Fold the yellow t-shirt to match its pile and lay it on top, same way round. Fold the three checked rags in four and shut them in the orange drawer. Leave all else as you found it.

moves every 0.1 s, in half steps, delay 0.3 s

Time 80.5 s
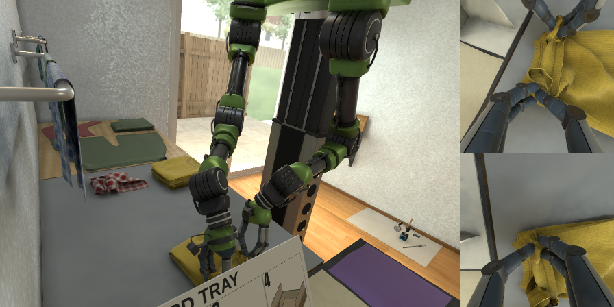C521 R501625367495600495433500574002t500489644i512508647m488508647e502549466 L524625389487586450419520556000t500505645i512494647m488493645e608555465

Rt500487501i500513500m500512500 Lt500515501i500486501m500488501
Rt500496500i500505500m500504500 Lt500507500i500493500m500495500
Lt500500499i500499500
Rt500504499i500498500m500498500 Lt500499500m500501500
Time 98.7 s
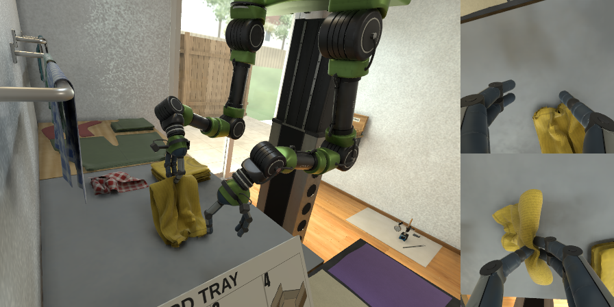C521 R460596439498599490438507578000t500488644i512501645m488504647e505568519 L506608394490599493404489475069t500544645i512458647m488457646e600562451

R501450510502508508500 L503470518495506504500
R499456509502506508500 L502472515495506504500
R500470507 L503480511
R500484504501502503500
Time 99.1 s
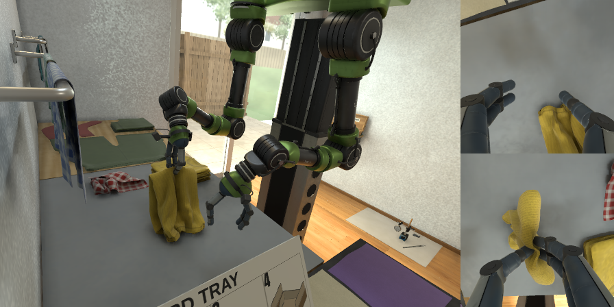C521 R459588440492599491441503581000t500488644i512501645m488504647e505568519 L506603397487599491403486479069t500544645i512458647m488457646e603561452

R502494501
hold
hold
hold
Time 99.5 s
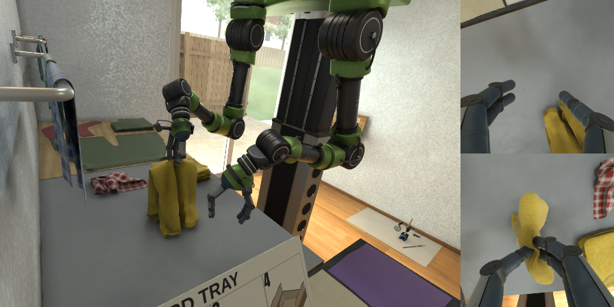C521 R459583441489599492443500582000t500488644i512501645m488504647e505568518 L506600398486598489403484481069t500544645i512458647m488457646e604560452

hold
R501496503 L501498503
R501488503e502490501 L501488503e500490500
R501472503e502474501 L502472501e500474500
R502454501e500458500 L502454501e497458501
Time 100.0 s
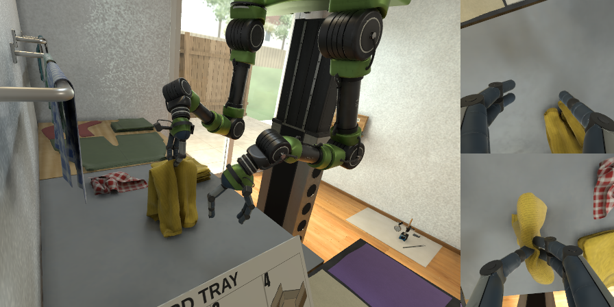C521 R459583441489599492443500582000t500488644i512501645m488504647e505568518 L506600398486598490403484481069t500544645i512458647m488457646e604560452

R502438501e498448496 L502440501e497450501
R502434501e498446496 L502434501e498448499
R502438501e498446499 L502438501e498446499
R502444501e500446500 L502444501e498446499
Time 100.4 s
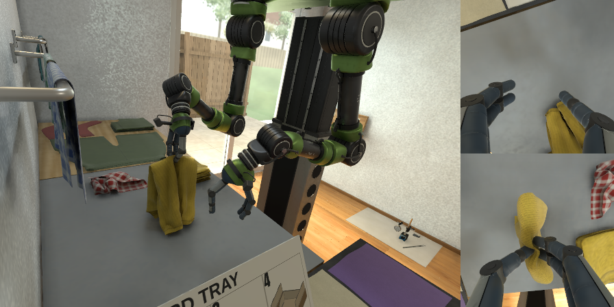C521 R459577441489599492443500582000t500488644i512501645m488504647e505562518 L506594398486598490403484481069t500544645i512458647m488457646e604555452

R502446501e502446501 L501448503e500446500
R502454501e504446505 L501454503e500446500
R502470501e506458506 L501468503e502456501
L502484501
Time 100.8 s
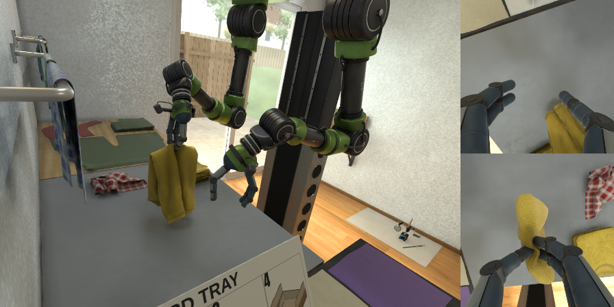C521 R459567441489599492443500582000t500488644i512501645m488504647e504553518 L506584398486598490403484481069t500544645i512458647m488457646e604546452

L502496501
R501496503
hold
hold
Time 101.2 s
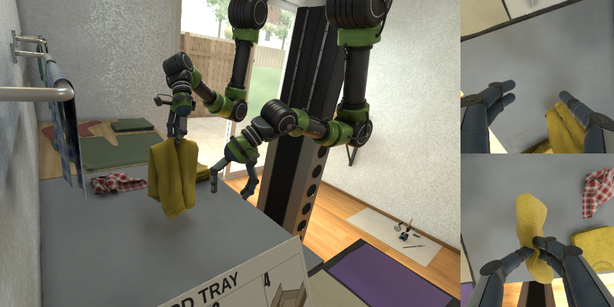C521 R459563441489599492443500582000t500488644i512501645m488504647e505547518 L506580398486598490403484481069t500544645i512458647m488457646e604540452

hold
hold
hold
hold
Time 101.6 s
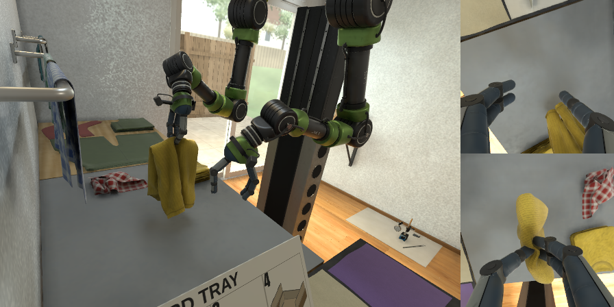C521 R459563441489599492443500582000t500488644i512501645m488504647e505547518 L506581398486598490403484481069t500544645i512458647m488457646e604540452

hold
hold
hold
hold
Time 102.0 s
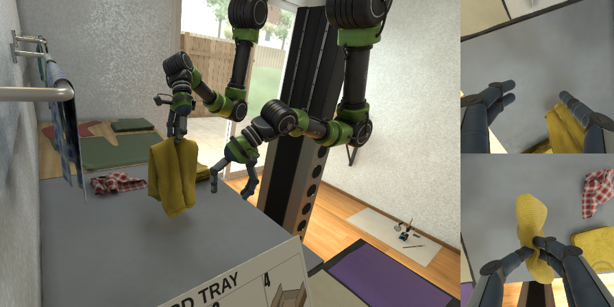C521 R459563441489599492443500582000t500488644i512501645m488504647e505547518 L506581398486598490403484481069t500544645i512458647m488457646e604540452

hold
hold
hold
hold
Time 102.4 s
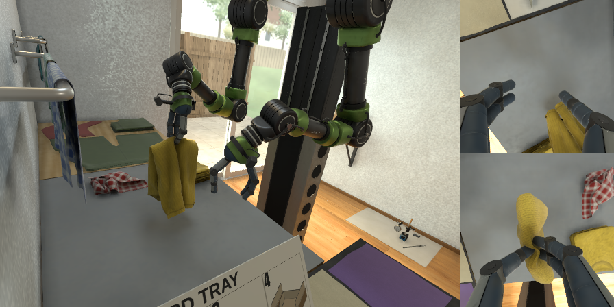C521 R459563441489599492443500582000t500488644i512501645m488504647e505547518 L506581398486598490403484481069t500544645i512458647m488457646e604540452

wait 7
B493500500
B481500500
B467501500
B454501501
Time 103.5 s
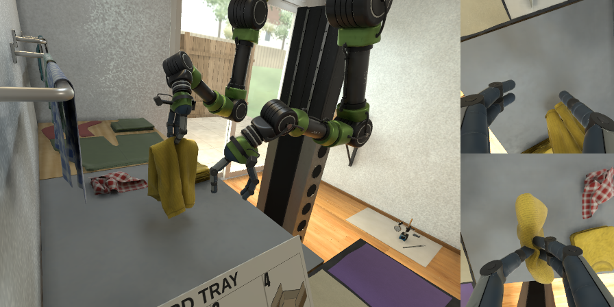C521 R459563441489599492443500582000t500488644i512501645m488504647e505547519 L506581398486598490403484481069t500544645i512458647m488457646e605540452

B445501501
B439501501
B438502501
B441502501
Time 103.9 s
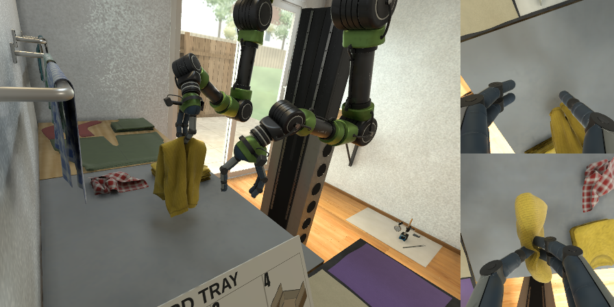C521 R471563449489599492443500582000t500488644i512501645m488504647e520547530 L518581407486598490403484481069t500544645i512458647m488457646e621540463

B449501501
B459501500
B471501500
B485500500
